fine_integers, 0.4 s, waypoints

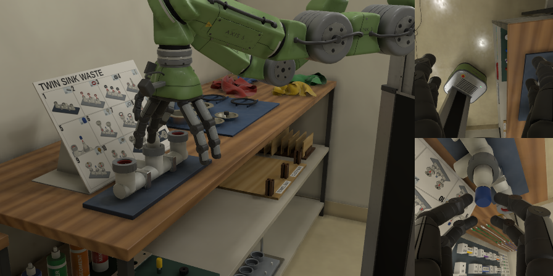R 669 -64 173, 40 12 -91, -28 96 0, 28, tips 18 -22 147, 18 22 147, -18 17 145, -18 -18 145. L 679 270 212, 0 0 -100, 62 -78 0, 126, tips 18 74 147, 18 -74 147, -18 -74 147, -18 74 147. Base. Camera 874 1070 492, -29 -91 -31, -95 30 0
66887,-6430,17268,-3874,26805,892,2762,1824,-2194,14655,1842,2168,14679,-1842,1715,14530,-1842,-1762,14518,67931,26996,21200,29639,10352,-26,12610,1842,7400,14657,1842,-7408,14654,-1842,-7408,14654,-1842,7408,14653,0,0,0

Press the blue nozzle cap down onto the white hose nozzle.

66920,-6443,17524,-3893,26780,883,2768,1824,-2180,14652,1842,2186,14674,-1842,2105,14675,-1842,-2160,14653,67911,26920,21224,29641,10353,-24,12610,1842,7401,14657,1842,-7409,14653,-1842,-7408,14653,-1842,7408,14653,-11,-23,0
